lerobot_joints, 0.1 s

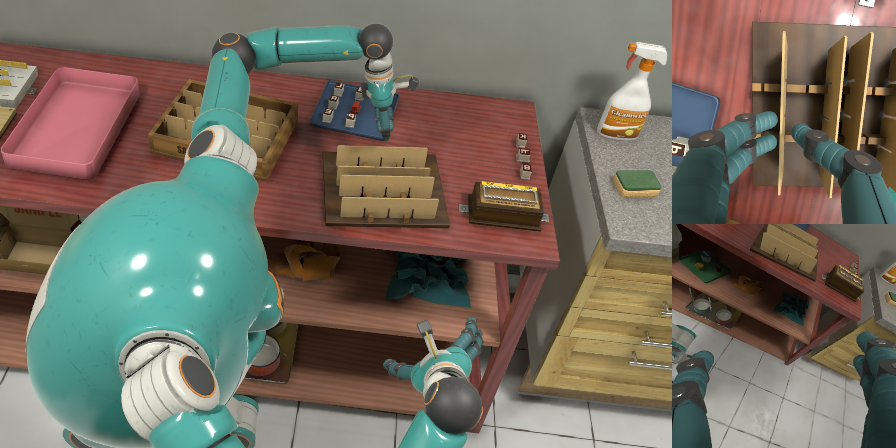R joints 68 52 -15 116 103 -80 36, 440 -54 1027, -2 80 -60, 86 32 40, 126, tips 0 -75 146, 12 74 147, -12 74 147. L joints -28 83 60 102 -89 89 -82, 344 594 945, 20 3 -98, 12 -99 0, 13, tips 0 16 146, 12 -14 147, -12 -14 146. Torso joints 414. Base. Camera 282 -751 1998, -2 70 -72, 99 9 7
{"right_j1.pos": 67.5, "right_j2.pos": 52.4, "right_j3.pos": -14.8, "right_j4.pos": 116.3, "right_j5.pos": 103.4, "right_j6.pos": -80.3, "right_j7.pos": 36.1, "right_grip.pos": 100, "right_thumb_x.pos": 0.0, "right_thumb_y.pos": -74.9, "right_thumb_z.pos": 145.6, "right_index_x.pos": 11.5, "right_index_y.pos": 73.6, "right_index_z.pos": 146.7, "right_middle_x.pos": -11.5, "right_middle_y.pos": 73.6, "right_middle_z.pos": 146.7, "left_j1.pos": -28.5, "left_j2.pos": 83.4, "left_j3.pos": 60.5, "left_j4.pos": 102.4, "left_j5.pos": -88.6, "left_j6.pos": 89.0, "left_j7.pos": -82.5, "left_grip.pos": 10, "left_thumb_x.pos": 0.0, "left_thumb_y.pos": 15.6, "left_thumb_z.pos": 145.9, "left_index_x.pos": 11.5, "left_index_y.pos": -14.2, "left_index_z.pos": 146.6, "left_middle_x.pos": -11.5, "left_middle_y.pos": -13.9, "left_middle_z.pos": 146.2, "t1.pos": 413.6, "forward.pos": 0.0, "left.pos": 0.0, "turn_left.pos": 0.0}

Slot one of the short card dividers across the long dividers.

{"right_j1.pos": 67.5, "right_j2.pos": 52.4, "right_j3.pos": -14.8, "right_j4.pos": 116.3, "right_j5.pos": 103.4, "right_j6.pos": -80.3, "right_j7.pos": 36.1, "right_grip.pos": 100, "right_thumb_x.pos": 0.0, "right_thumb_y.pos": -74.9, "right_thumb_z.pos": 145.6, "right_index_x.pos": 11.5, "right_index_y.pos": 73.6, "right_index_z.pos": 146.8, "right_middle_x.pos": -11.5, "right_middle_y.pos": 73.6, "right_middle_z.pos": 146.8, "left_j1.pos": -28.4, "left_j2.pos": 83.6, "left_j3.pos": 60.0, "left_j4.pos": 102.3, "left_j5.pos": -88.6, "left_j6.pos": 88.7, "left_j7.pos": -82.5, "left_grip.pos": 10, "left_thumb_x.pos": 0.0, "left_thumb_y.pos": 15.7, "left_thumb_z.pos": 145.9, "left_index_x.pos": 11.5, "left_index_y.pos": -13.6, "left_index_z.pos": 146.7, "left_middle_x.pos": -11.5, "left_middle_y.pos": -13.5, "left_middle_z.pos": 146.2, "t1.pos": 413.6, "forward.pos": 0.2, "left.pos": 0.0, "turn_left.pos": 0.0}
